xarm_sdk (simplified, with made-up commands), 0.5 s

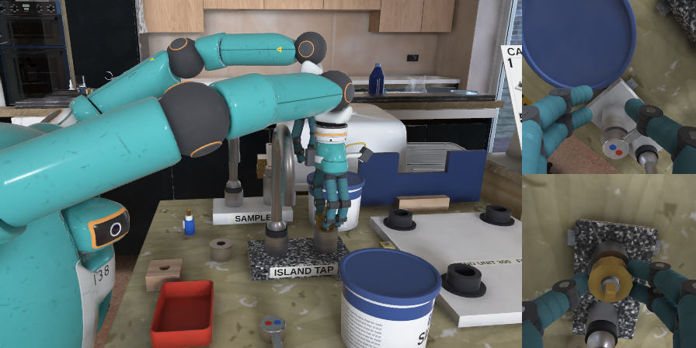R 561 12 1087, 0 0 -100, 15 -99 0, 32, tips 0 -25 145, 12 25 147, -12 24 146. L 564 210 1158, 0 0 -100, -72 -69 0, 29, tips 0 23 146, 12 -23 147, -12 -23 147. Base. Camera 357 -698 1395, 10 95 -30, 99 -11 0
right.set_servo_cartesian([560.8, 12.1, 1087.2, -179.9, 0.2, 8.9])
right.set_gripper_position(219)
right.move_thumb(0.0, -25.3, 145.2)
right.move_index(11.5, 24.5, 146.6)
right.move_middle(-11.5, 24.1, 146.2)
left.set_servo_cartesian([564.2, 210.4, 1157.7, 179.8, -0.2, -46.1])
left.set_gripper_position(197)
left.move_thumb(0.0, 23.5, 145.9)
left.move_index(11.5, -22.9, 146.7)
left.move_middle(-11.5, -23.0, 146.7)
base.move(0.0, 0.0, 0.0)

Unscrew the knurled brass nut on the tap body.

right.set_servo_cartesian([559.8, 12.2, 1087.5, -179.9, 0.1, 24.2])
right.set_gripper_position(281)
right.move_thumb(0.0, -29.5, 145.5)
right.move_index(11.5, 28.7, 146.5)
right.move_middle(-11.5, 28.2, 146.3)
left.set_servo_cartesian([563.9, 210.4, 1157.7, 179.8, -0.1, -46.1])
left.set_gripper_position(201)
left.move_thumb(0.0, 23.8, 145.9)
left.move_index(11.5, -23.2, 146.9)
left.move_middle(-11.5, -23.3, 147.0)
base.move(0.1, 0.0, 0.0)
